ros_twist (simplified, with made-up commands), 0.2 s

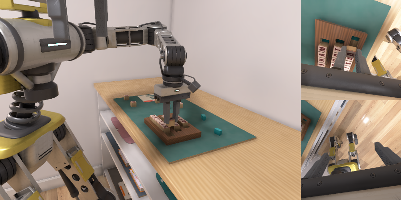R 301 -163 361, 0 0 -100, 0 -100 0, 110. L 412 136 80, 0 1 -100, -74 -67 0, 23. Base. Camera 499 -483 365, -24 91 -33, 97 26 2

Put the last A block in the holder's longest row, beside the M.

right_twist: {linear: {x: 0.000, y: 0.000, z: 0.000}, angular: {x: 0.00, y: 0.00, z: 0.00}}
right_gripper: {position: 0.110}
left_twist: {linear: {x: -0.004, y: -0.034, z: -0.014}, angular: {x: -0.03, y: 0.03, z: -0.16}}
left_gripper: {position: 0.000}
cmd_vel: {linear: {x: 0.000, y: 0.000}, angular: {z: 0.00}}
